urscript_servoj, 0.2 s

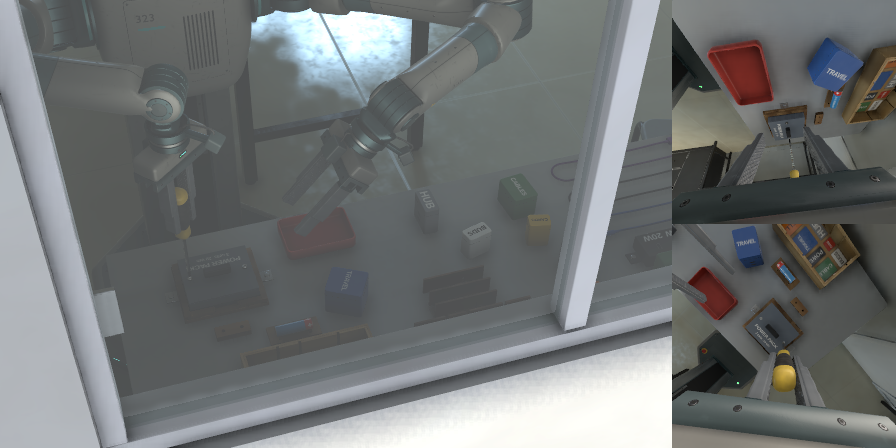R joints 120 25 -106 103 -65 82 32, 562 -82 187, 0 -1 -100, 65 -76 1, 29. L joints 100 53 -97 113 120 -54 -39, 554 117 135, 0 -66 -75, 100 0 0, 70. Torso joints 597. Base. Camera 1875 -185 1446, -68 19 -70, 28 96 -1
servoj([2.0867, 0.4336, -1.8572, 1.7908, -1.1350, 1.4312, 0.5501]) # right
rq_move(197) # right
servoj([1.7502, 0.9222, -1.7011, 1.9708, 2.1022, -0.9339, -0.6773]) # left
rq_move(116) # left
set_torso([0.597])
set_base([0.000, 0.000, 0.0000])

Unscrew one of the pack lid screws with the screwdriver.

servoj([2.1614, 0.4050, -1.9602, 1.7871, -1.0737, 1.3605, 1.1660]) # right
rq_move(255) # right
set_base([0.000, 0.000, 0.0003])
